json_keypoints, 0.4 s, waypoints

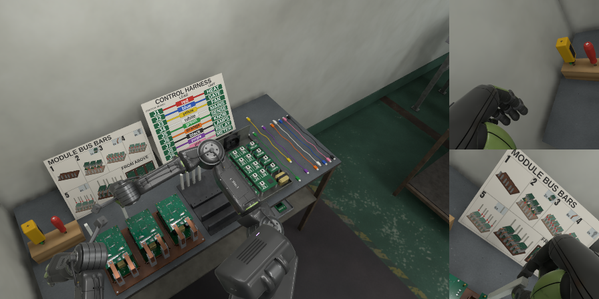R 577 -224 244, 0 0 -100, 77 -64 0, 0, tips 15 37 124, 16 58 125, 7 45 63, -10 42 56, -22 42 51. L 539 79 380, 0 0 -100, -99 -14 0, 65, tips 15 -6 124, 21 -87 125, 4 -87 125, -13 -87 122, -28 -90 109. Base. Camera 92 278 1339, 13 -62 -78, -96 -27 5
{"right": {"points": [577.6, -224.9, 364.0, 569.7, -217.9, 244.0, 585.2, -230.7, 243.9], "thumb": [15.1, 37.0, 123.8], "index": [16.1, 57.9, 124.8], "middle": [6.7, 45.2, 62.7], "ring": [-10.0, 42.1, 56.0], "little": [-21.8, 41.8, 50.6]}, "left": {"points": [538.9, 78.9, 500.2, 496.4, 73.1, 380.2, 581.0, 85.2, 380.1], "thumb": [15.4, -6.5, 124.1], "index": [21.3, -86.8, 125.3], "middle": [4.0, -87.0, 125.2], "ring": [-12.9, -87.0, 121.9], "little": [-27.6, -89.5, 109.1]}, "base": [0.0, 0.0, 0.000]}

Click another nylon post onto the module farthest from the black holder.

{"right": {"points": [608.9, -183.8, 358.1, 601.7, -176.7, 238.1, 617.1, -189.4, 238.1], "thumb": [16.0, 48.0, 120.0], "index": [17.9, 47.3, 120.7], "middle": [6.6, 45.4, 63.1], "ring": [-10.6, 41.7, 56.6], "little": [-21.1, 41.0, 51.2]}, "left": {"points": [538.9, 79.7, 500.4, 496.3, 73.8, 380.5, 581.2, 85.8, 380.4], "thumb": [15.5, -6.3, 123.8], "middle": [3.7, -87.2, 125.1], "ring": [-12.9, -87.1, 121.9], "little": [-27.0, -89.4, 109.0]}, "base": [0.0, 0.1, 0.000]}
